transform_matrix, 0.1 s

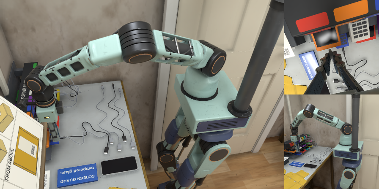R 609 53 115, 0 0 -100, 4 -100 0, 11. Base. Camera 416 746 929, -15 -73 -67, -98 17 3
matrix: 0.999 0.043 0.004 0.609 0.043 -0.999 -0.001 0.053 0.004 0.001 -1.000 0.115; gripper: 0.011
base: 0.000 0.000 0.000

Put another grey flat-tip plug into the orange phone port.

matrix: 0.999 0.040 0.003 0.610 0.040 -0.999 -0.003 0.053 0.003 0.003 -1.000 0.115; gripper: 0.000
